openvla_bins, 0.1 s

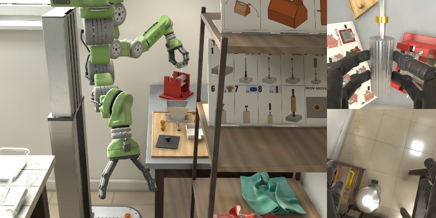R -102 232 1103, 12 99 -10, -96 9 -28, 126, tips 18 -74 147, 18 74 147, -18 74 147, -18 -74 147. L 105 -263 2235, 38 92 5, -80 31 51, 28, tips 18 21 145, 18 -23 146, -18 -22 146, -18 22 145. Base. Camera 869, 2 -92 -40

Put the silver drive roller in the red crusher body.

128 128 128 128 128 128 255 128 128 128 128 128 128 128 128 128 128 128 128 120 130 142 127 136 119 27 128 128 128 128 128 128 128 128 128 128 128 128 128 128 128
